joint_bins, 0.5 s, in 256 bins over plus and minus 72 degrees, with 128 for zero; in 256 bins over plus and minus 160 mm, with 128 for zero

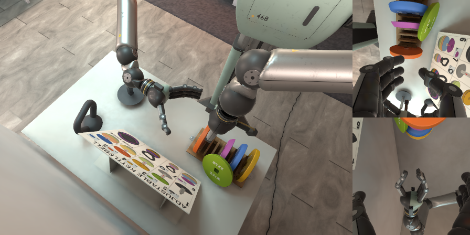R joints 3 69 -32 111 -17 46 -47, 438 -164 270, 20 98 -2, -98 20 0, 126, tips 0 -93 133, 23 91 135, 0 91 135, -23 91 135. L joints 111 3 -109 95 -69 25 -7, 458 -53 283, -10 -3 -99, 98 -16 -9, 27, tips 0 23 145, 23 -22 146, 0 -21 146, -23 -21 147. Torso joints 818. Base. Camera 761 -92 899, -42 -13 -90, -41 91 6

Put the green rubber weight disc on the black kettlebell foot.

128 128 128 128 128 128 128 255 128 128 128 128 128 128 128 128 128 128 128 128 113 149 137 142 128 107 214 55 128 128 128 128 128 128 128 128 128 128 128 128 127 128 128 128
